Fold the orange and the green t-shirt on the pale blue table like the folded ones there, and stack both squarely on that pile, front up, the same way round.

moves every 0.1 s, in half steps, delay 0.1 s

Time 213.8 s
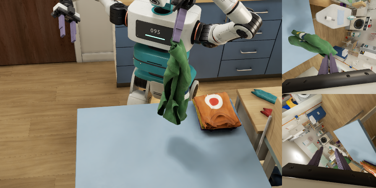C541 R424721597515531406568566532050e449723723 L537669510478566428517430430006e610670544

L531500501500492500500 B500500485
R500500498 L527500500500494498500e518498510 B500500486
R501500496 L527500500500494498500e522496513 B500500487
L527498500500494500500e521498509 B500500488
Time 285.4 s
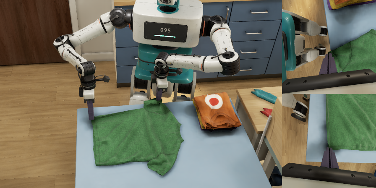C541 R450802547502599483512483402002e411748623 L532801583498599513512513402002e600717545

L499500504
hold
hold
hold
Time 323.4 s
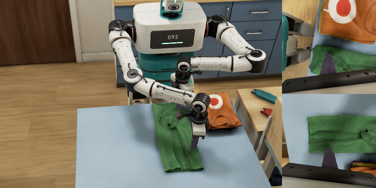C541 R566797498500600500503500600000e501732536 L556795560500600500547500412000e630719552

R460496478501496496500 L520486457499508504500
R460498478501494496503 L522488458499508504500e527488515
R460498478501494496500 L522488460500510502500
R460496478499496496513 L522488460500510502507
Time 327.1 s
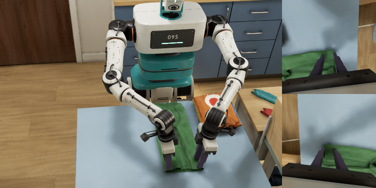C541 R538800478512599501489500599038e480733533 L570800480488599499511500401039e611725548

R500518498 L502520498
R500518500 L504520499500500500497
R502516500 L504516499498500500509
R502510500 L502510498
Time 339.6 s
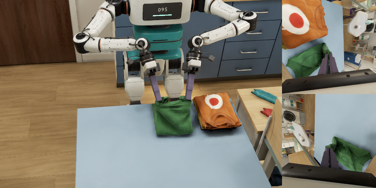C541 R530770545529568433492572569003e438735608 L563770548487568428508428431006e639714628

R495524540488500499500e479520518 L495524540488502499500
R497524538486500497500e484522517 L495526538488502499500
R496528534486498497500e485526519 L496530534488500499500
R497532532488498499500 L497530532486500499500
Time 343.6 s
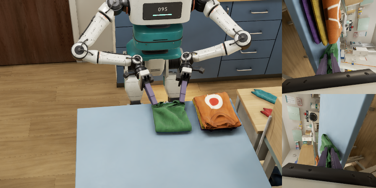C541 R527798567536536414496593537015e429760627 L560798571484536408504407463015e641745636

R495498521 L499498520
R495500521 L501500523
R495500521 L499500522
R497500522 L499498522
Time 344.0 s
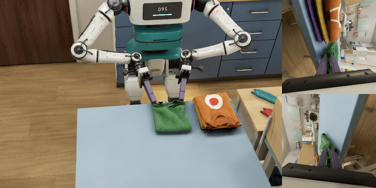C541 R526797572536536414496593537015e428760628 L560798576484536408504407463015e642747637

R497500522 L499498520e498502500
R495498521 L499500522
R495500521 L499500520
R497498522 L499498520
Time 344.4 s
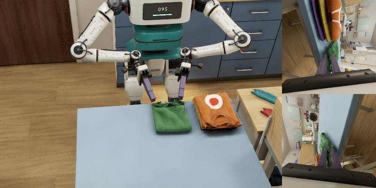C541 R525797576536536414496593537015e427761630 L560797581484536408504407463015e641748638

R496488519 L499488520
R496478518 L500478518
R496474518 L500472516
R496476518 L501474515
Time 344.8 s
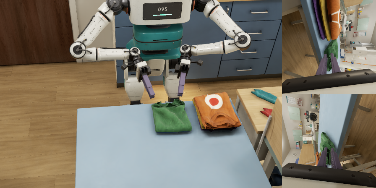C541 R524795581536536414496593537015e426761631 L560795585484536408504407463015e642748639

R497484512 L500486508
L500496502
hold
hold
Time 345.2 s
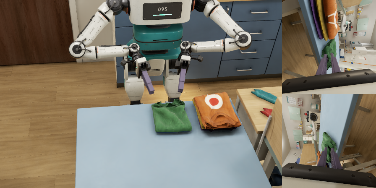C541 R524791584536536414496593537015e426761631 L560791587484536408504407463015e643748639

R501490494510500502500 L501490496510498500500e500480490
R502478490522502503497 L502480492522498501497e506458485
R503476488526502504500 L501476488526498502500
R503478488526502504500e510466463 L501478488524498501500
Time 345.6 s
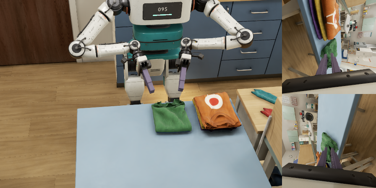C541 R524788582534545418495588547015e426758629 L560788586484546412505412453015e643743637

R503480488524502503500e512464464 L499480485525498500500
R503482486523502505496 L499482485527498500500
R504486484525502506500 L499484485526498502500
R504488484526502504500 L500486484524498501500
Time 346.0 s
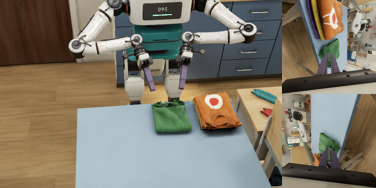C541 R525784579531561427493578562010e429751621 L560784583486561422507422437012e644734634

R504490484526502504500 L500488484524500501500
R504492484526502504500 L498492483524500501497
R506494483526502504500 L500494482526498502500
R504496481524502503503 L500498482527498500500
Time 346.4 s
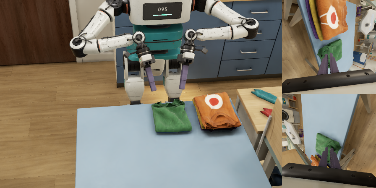C541 R526782575528575440492564576010e432745615 L560782579485575435508436424008e644726633

R504498481524500503500 L498500481527498500500
R504502481526500504497 L499500479527498500500
R505502479527500506500 L499502477526500502500
R505502477525500506500 L499504477524500501503
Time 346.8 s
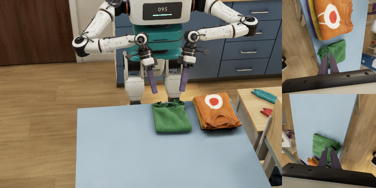C541 R527782571525586456490548587013e437741611 L560781574486586452509452412008e641722630

R508504475526502504500 L498504475525498500503
R508506473526502504500 L496504472527498500503
R509506471525500506500 L497506470526500502503
R509506471525500506495 L498508471526500502492e462496477
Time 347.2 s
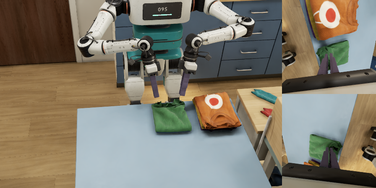C541 R528783565521594474489529595005e444738607 L559782569485594470510471405011e636720626

R509510471526502504500 L497510470527500500500e453494473
R507512469524502503500 L495512466525498500500
R508514467523500505500 L498514465525498500500
R510512467523500505500 L499514467522500501500
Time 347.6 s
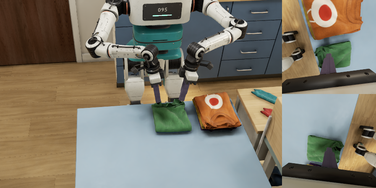C541 R530785559518598493489509599000e455736602 L558785562485598490511491401000e626720620

R506510481514502503500 L498510481514500501500
hold
hold
hold
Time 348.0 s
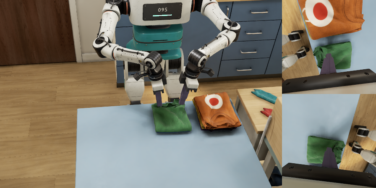C541 R532786555515599502489500599000e464734600 L558786559484599499510501401000e617721617

R497520495502500500500 L505518495502498498500
R495536495506500501500 L505534495504500499500
R495540495506500501500 L505540495506500499500
R497536495506500501500 L505536495506500499500
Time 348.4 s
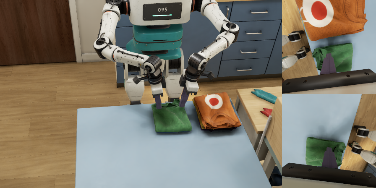C541 R531791555515599504489497599000e465736600 L559791558485599501511503401000e615723617

R497532497506500501500 L502532498506500501500
R498526498504500501500 L502526498504500501500
R498522498502500500500 L502524498
R500520500e502500500 L500520500
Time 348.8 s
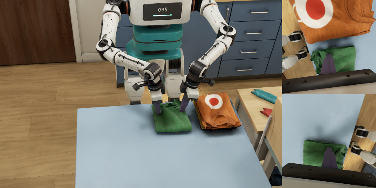C541 R530798554514599508489493599000e467738601 L559798557484599505511507401000e612727616

R500518500 L500518500
R500516500 L500516500
R500514500 L500516500
R500510500 L500510498
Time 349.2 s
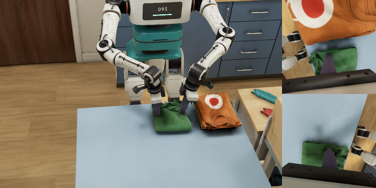C541 R530802554514599508489493599000e468739601 L559802557484599505511507401000e612729616

L500506500
hold
L502502500
hold
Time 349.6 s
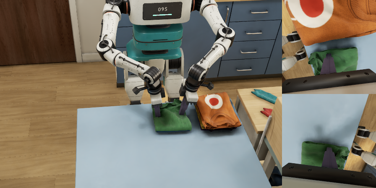C541 R530802554514599508489493599000e468739601 L559802557484599505511507401000e611729616

hold
hold
L500502500
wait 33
R499502504500500500510 L499502504500500500510
R500504508500500500517 L500502508500500500517
R500502510 L500502510
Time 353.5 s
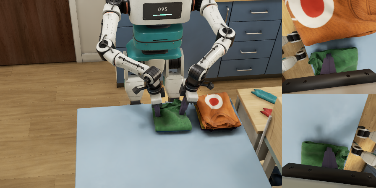C541 R530803554514599508489493599000e467740601 L559802558484599505511506401000e612729616

R498502510502500500526 L497502512502500500526
R498502510 L498502510
R500502510500500500509 L500502508500500500519
R500502510 L500502510
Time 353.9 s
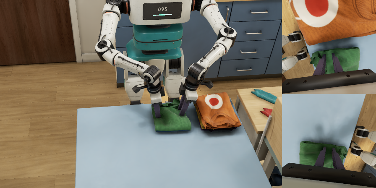C541 R530803557514599509489493599034e466740602 L559802560484599505511507401034e614730617

R498500510500500500509 L500502510500500500509
R498500510 L500502510
R498502508502500500509 L500502508502500500509
R500502510 L498502510
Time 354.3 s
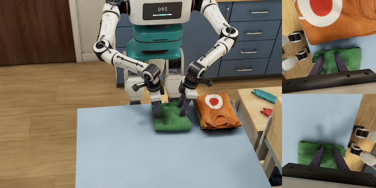C541 R530802559514599508489493599051e464741602 L559802562484599505511507401051e616730617

R500500510500500500509 L498502510500500498509
R500500510 L500502510
R500502508500500500508 L500502510500500500508e510492502
R500502508 L500502510
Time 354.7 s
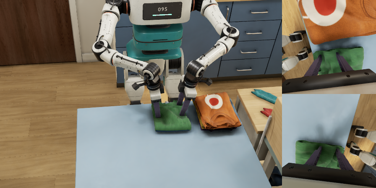C541 R530802561514599508489493599069e462742602 L559802564485599505511507401069e617730618

R498500510502500500509 L500500510502500500509
R498500510 L498502510
R500500510500500500509 L498502508502500500509
R500502510 L498502510
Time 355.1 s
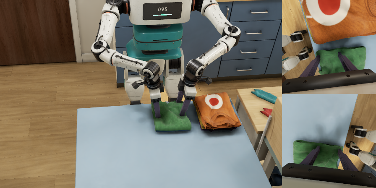C541 R529802563514599508489493599086e461742603 L558802566485599505511507401086e619729618

R498502508500500500508 L500502510500500500508
R500500510 L500502510
R500500510502500500509 L500500510502500500509
R498500510 L498500510
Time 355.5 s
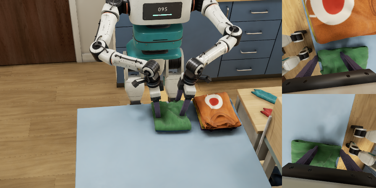C541 R529802565514599508489494599103e459743603 L558802568485599505511506401103e621729619

R498500508 L498502510
hold
hold
hold
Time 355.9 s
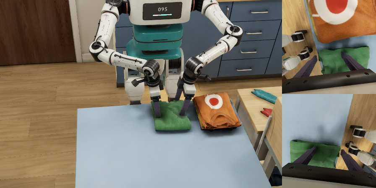C541 R529802566514599508489493599104e458743604 L558802570485599505511507401104e622729619

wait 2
R500502508 L500502508
R499502514 L498502516
R498502518 L498502518
R498502516 L498502518
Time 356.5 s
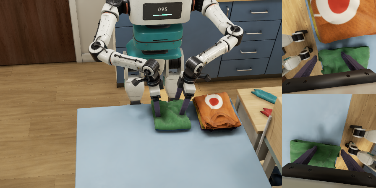C541 R529802568514599508489493599104e457743604 L558802571484599505511507401104e623729620

R496502516 L498502518
R498502516 L498502518
R498502516 L498502518
R498502516 L500502518
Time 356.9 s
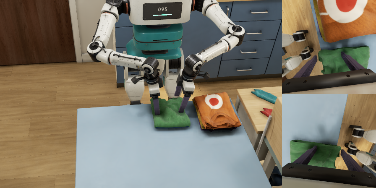C541 R528802572514599508489493599104e455744605 L557802575484599505511507401104e625729621

R498500516 L500502518
R498500516 L498502518
R498502516 L498502518
R498502516 L498502518
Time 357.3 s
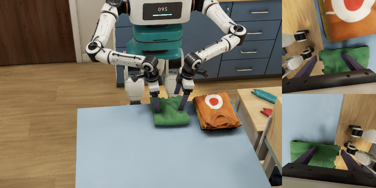C541 R528802575514599508489493599104e453745605 L557802579484599505511506401104e627729622

R498502516 L498504516
R498502516 L498504516
L500502510
hold
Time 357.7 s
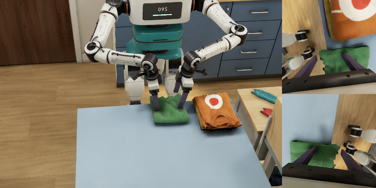C541 R528802579514599508489493599104e452746606 L557802582484599505511506401104e628729623

hold
hold
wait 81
R499484504492500498500 L500486502494500501500
R499466506486500497500 L501468504485500501500
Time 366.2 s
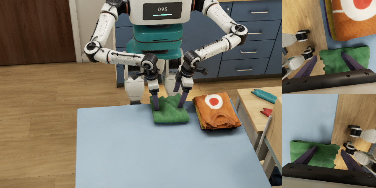C541 R528802579514599508489493599104e452746606 L557802583484599505511507401104e629729623

R499460506483500494500 L503460505482500500500
R499466506483500494500 L502464502484500500500e521474509
R499476506484500496500e479484503 L502474502484500500500
R499482506482500496500e480490506 L502484502482500500500
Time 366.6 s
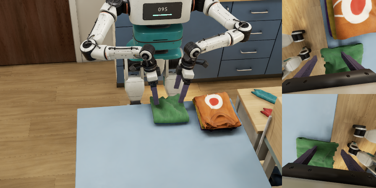C541 R527795580517598496489506599104e446744608 L557795584484598493511494401104e633725625

R501490506477498493500 L501492504477502503500
R501498506474496490500 L501498506472504504500
R498502508474496490500 L499500506470504503500
R498502508472496489497 L499500506470504503497
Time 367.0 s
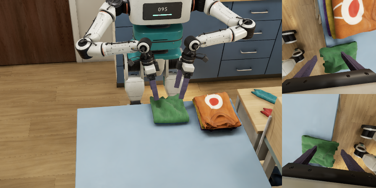C541 R527792581523595479489524597104e440744610 L557792585483595475510477403104e639724629

R500500508472496489497 L498500508470504505500
R500500508472496489500 L500502510470504505500
R500500508472496489500 L500502510470504503500
R498502508472496489500 L498500508470504503500
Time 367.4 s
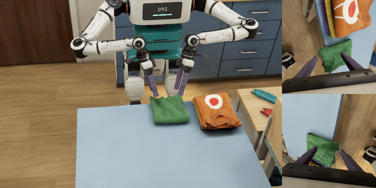C541 R527792583531586460489545589101e432747616 L557792587479587455508455411101e645727633

R498502508472496489500 L498500508468504505500
R498500508472496489500 L498500508468504505500
R500500508470498489500 L500500508470504503500
R500500510469496491497 L500500508470504503497
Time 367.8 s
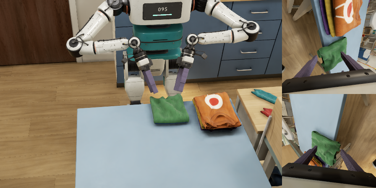C541 R527792585539573444491564576101e425751624 L557792589475573436507436424101e648734639

R500502510473496492500 L498500508471504502500e508534520
R498504508475496494500 L498502510473504500500e502532517
R498506510474498496500 L498508510473502500500e500538518
R497510512474498496500 L500512510473502500497e499540520
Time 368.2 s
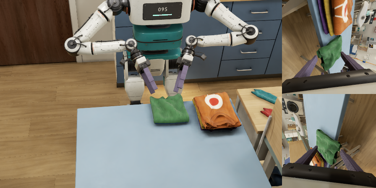C541 R527793587545557431493579561098e421756632 L556793591471558423506421439100e650742643

R498514510474498496500 L500514510473504500500
R500516510474496496500 L500514510474504498500
R500516510475496494497 L498516510474502498500
R498518510475496494500e496512528 L498516510473502500500
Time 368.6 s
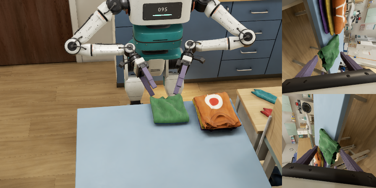C541 R526796590548541423495589544098e419762641 L556796593470541414504411455097e650750648

R499518506474498496500 L500518508475504500497
R501516504474498496500 L499516504476504499500
R501514504474498496500 L500514502474502498500
R500514502474498498500 L500514502474500498500
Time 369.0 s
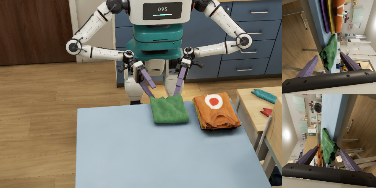C541 R526800592551524417498596526095e419765646 L556800595468524408503404473094e648758652

R500514500476500499500 L500516502476500497500e479526501
R500514500476500497496 L500516502476500497497e478524497
R500514502476500497500 L500514500476500497500
R500516502476500499495 L500514500476500497500
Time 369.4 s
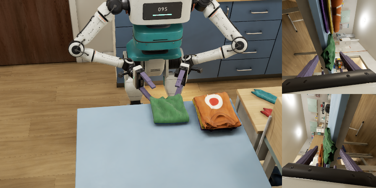C541 R526803592552506415500600507095e422770649 L556803596468507405501400493091e644764653

R500514500476500499500 L500516500476500499500
R500514500476500497500 L500516500476500499500
R500510500486500499500 L500510502
L500502502496500499500
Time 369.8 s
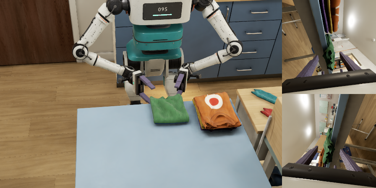C541 R526806592552489415502599488095e427775650 L556806596468489406499401512091e638770654

L500498500
R500500500
hold
hold
R501500494494502499496 L501500494496498499495
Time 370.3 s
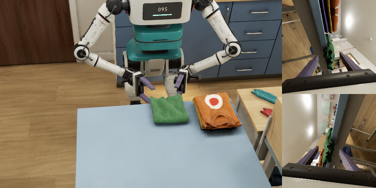C541 R526807592552488415502599487090e427775650 L556807596468488406499401514091e638771654

R501500488488502497492 L501500488490498500491
R501500486486502499500 L501500486486498499500
R503498488486502499488 L501500488486498499487
R501498488486502497500 L500500490486498499500
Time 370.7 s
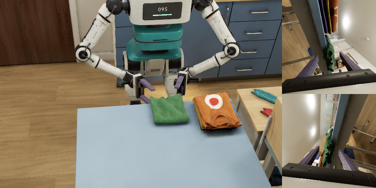C541 R526807590551481416502598480082e430777649 L556807594469482407498402520091e635772654

R501498488488502497496 L500500490486498499496
R500498490488504499500 L500498490488498499500
R502498492488504499494 L500496490490498500494
R500496492498502500500 L502496490498498500500
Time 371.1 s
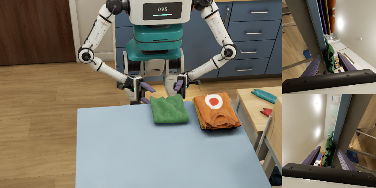C541 R527806588549472417504595470074e434780648 L556806591470472409497405530074e632775653

R500494490506500499495 L502494490506498499495
R502492490510500500500 L502492490510500500500
R502490492512500503494 L500490492512500501494e514482491
R500488492512500503500 L501488494512500503500
